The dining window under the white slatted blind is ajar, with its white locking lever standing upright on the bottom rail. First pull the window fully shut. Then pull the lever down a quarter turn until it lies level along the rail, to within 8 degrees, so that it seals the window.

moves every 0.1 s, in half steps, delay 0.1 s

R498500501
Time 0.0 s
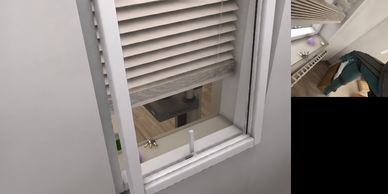C530 R497627515500600500410500457081t513490603i518589604m503590605e514600605

R499502498497498497500t500506501i500494501m500494500
R501508490491498494500t500511501i500489501m500488500
R503516478484496490500t500511501i500487501m500488500
R508524467477494484500t500512500i500489500m500488500
R510530459470492480500t500511500i500489500m500488500
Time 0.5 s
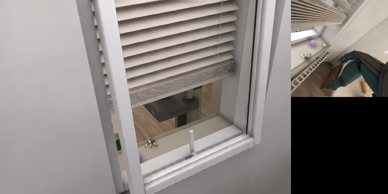C530 R498629512504600494410501456064t513501605i518577606m503578605e514600605

R512534453465490475500t500504500i500499500m500498500
R513536450462490472500t501516499i500490499m500494499
R513538448462492472500t500504500i500497500m500497500
R513538448462492472500t500510499i500493499m500495499
R515538448462492472500t500497500i500501500m500499500
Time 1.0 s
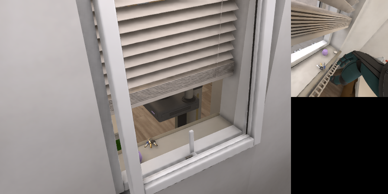C530 R502636501523593470414505449040t513514604i518566605m503568605e514600609

R515536448460494471500
R515536448460494469500
R517536449460496471500
R517536449460496471500
R517536449459500473500
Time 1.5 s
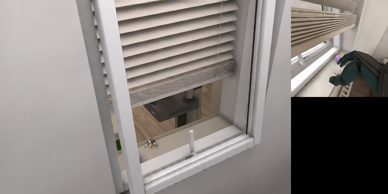C530 R507644488544573447418508443042t513512604i518567605m503567605e513600608

R519536449459502473500
R519536449459504473500
R519536449459506475500
R519536449458510477500
R519534451458514479500
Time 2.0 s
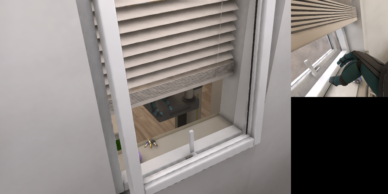C530 R512651476554544428418507443043t513512604i518567605m503567605e511600599

R520534454457516481500
R519530457459518481500
R518524463461518484500
R516518469464516487500e513532431
R512514478471514491500
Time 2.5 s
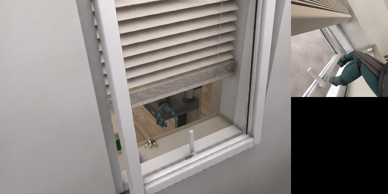C530 R516657466548513413412502452043t513512604i518567605m503567605e511605583

R508508485479510495500
R504504493486508497500
hold
hold
hold
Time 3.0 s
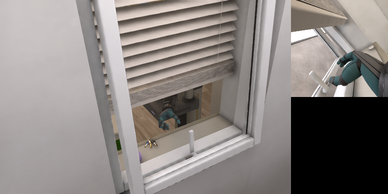C530 R518659463543500410410500457043t513512604i518567605m503567605e513610574

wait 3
R496498501
hold
hold
R498498501
hold
hold
R511496480
R523492456
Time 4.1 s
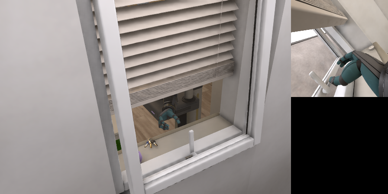C530 R517658463543500410410500457043t513512604i518567605m503567605e513610574

R538486431
R546484417500500498500
R550482409
R553486406
R546490415
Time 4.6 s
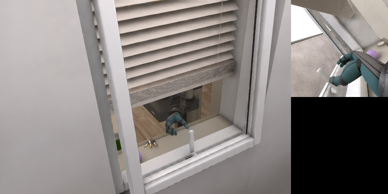C530 R526656448543500410410500457043t513512604i518567605m503567605e516616566

R537494427
R525494449
R515496465
R507498481
hold
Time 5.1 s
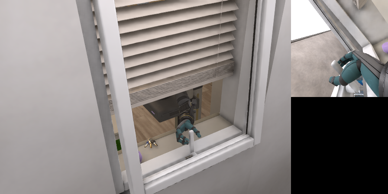C530 R534655433543500410410500457043t513512604i518567605m503567605e520627557

R500498500
hold
hold
Rt500505500i500495500m500495500
hold
Ri500495500
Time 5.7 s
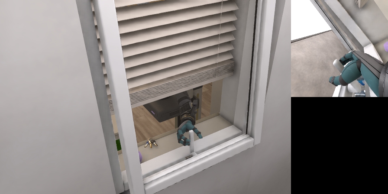C530 R534655432543500410410500457041t513513604i518566605m503566605e520628556

Rt500504500i500495500m500496500
Rt500504500i500495500m500496500
Rt499504500i500495500m500496500
Rt499504500i500495500m500496500
Rt500504500i500495500m500496500
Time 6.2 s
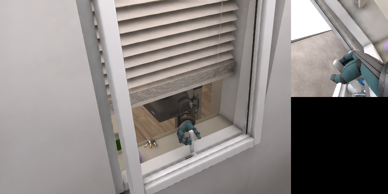C530 R534655432543500410410500457027t513519605i518557605m504559605e520628556

Rt500504500i500495500m500496500
Rt500505500i500495500m500496500
Ri500495500m500496500
Rt500505500i500495500m500496500
Rt500505500i500494500m500496500
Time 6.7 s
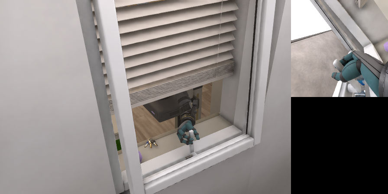C530 R534655432543500410410500457014t513525605i518550605m504553605e520628556

Rt500505500i500494500m500496500
Rt500505500m500496500
Rt500505500i500499499m500496500
Rt500500499m500495500
Rt500500499m500495500
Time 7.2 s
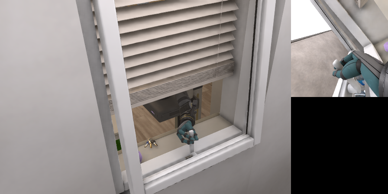C530 R534655432543500410410500457005t513530605i518547607m504547605e520628556

Rt500503499i500497499m500499500
Rt501515495i499489496m500498498
Rt503527488i498482492m500495496
Rt505533482i498477488m501492495
R495498505t504530483
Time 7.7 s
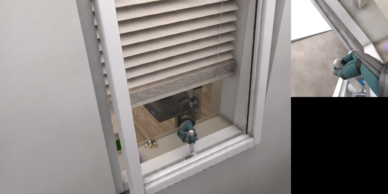C530 R535655432543500410410500457000t513535603i518544605m504542603e520628556

R492498508t504528484
R485498517i498477487m499496498
R480498532
R470498552
R462498567
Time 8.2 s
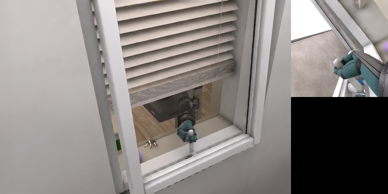C530 R534655433543500410410500457000t513536603i518544605m504539602e519626557

R458496576
R457496580
R458496576
R462496567
R467496556
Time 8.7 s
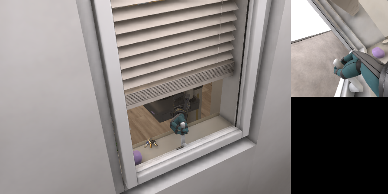C530 R528655447543500410410501457000t513536603i518544605m503539602e516616566

R474496545
R476496537
R480496530
R481498524t504529483i498478489
hold
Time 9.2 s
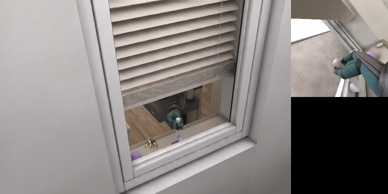C530 R525654453543500410410501457000t513536603i518545605m503539602e514612571

hold
hold
R471498515505502487500e499492510
R461500509511502474500
R450502502518502461500
R439508495520502455500
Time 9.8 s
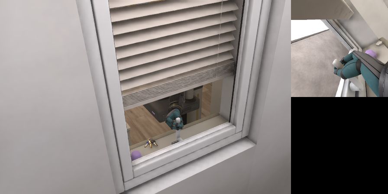C530 R525654453544500410410507456000t513535603i518545605m503539602e514611572

R438512492522502454500
R440516491522502454500
R448520493522502454500
R452522494522502454500
R454526494522502456500
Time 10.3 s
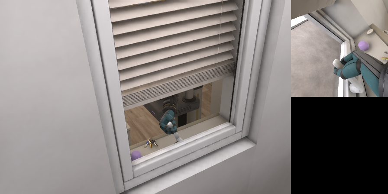C530 R517656449544500410419542460000t513535603i518544605m503538601e510611572

R455528497522502456500
R459532498522502456500
R463534499522502454500
R465534501522502454500
R468536502522502454500
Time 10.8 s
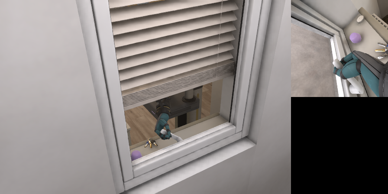C530 R511661447543500410437572470000t514535603i518544605m503538601e506613570

R472538503522502454500
R474540504522500454500
R478542507522500454500
R480542507522500456500
R483544508522502456500
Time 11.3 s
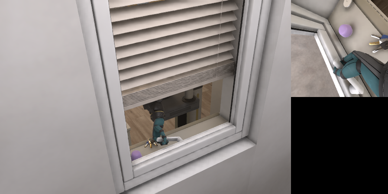C530 R507668445543500410466593483000t514535603i518544605m503538601e501616567

R487544511522502456500
R491540512519500459500
R493534513515500465500
R495522513510500478500
hold
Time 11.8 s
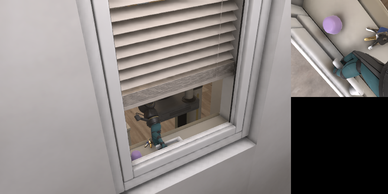C530 R506674444543499410496600497000t515535604i518544605m503537601e497621563

hold
hold
R495512513t502525488i498485492m500499499
R495510513t501509497i499495498m500500499
R495506513t500499500i500501500m500501500
R495502511i500502500m500502500
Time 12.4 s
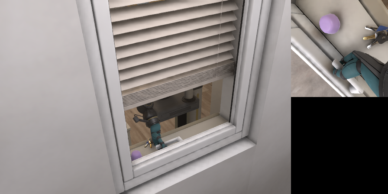C530 R506675445543500410500600500000t514532604i518542604m503537600e497622562

R494496507t499502499i500502500m500502501
R495494505t499502499i500503500m500503501
Rt499498499i500507500m499509501
R497496505t499490499i500515500m499514502
R493496513t499483499i500517500m499525502
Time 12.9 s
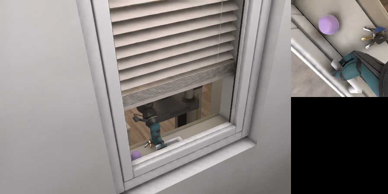C530 R506675446543500410500600500004t514528604i518547605m503542602e496622563

R490496524t499488500i500512501m501518503
R479496542t499495501m501509502
R471494559
R462490575
R457484586t500501500
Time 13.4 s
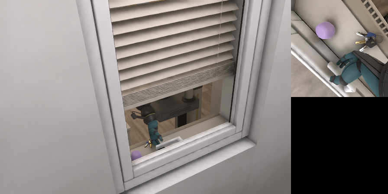C530 R503674452542500409500600500037t512514605i518563606m503564605e494618568

R455478594
R456474592
R466474576
R474480555
R486486530
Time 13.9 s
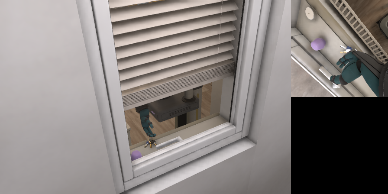C530 R494670470542500409500600500035t513515605i518563606m503563605e494608582

hold
hold
hold
hold
hold
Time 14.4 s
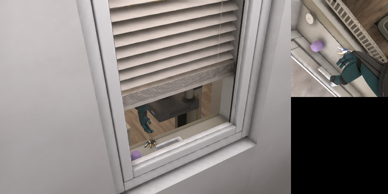C530 R493668474543500410500600500035t513515605i518563606m503563605e495607585

hold
hold
hold
hold
hold
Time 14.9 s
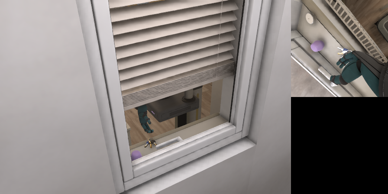C530 R493668474543500410500600500035t513515605i518563606m503563605e495607585

done
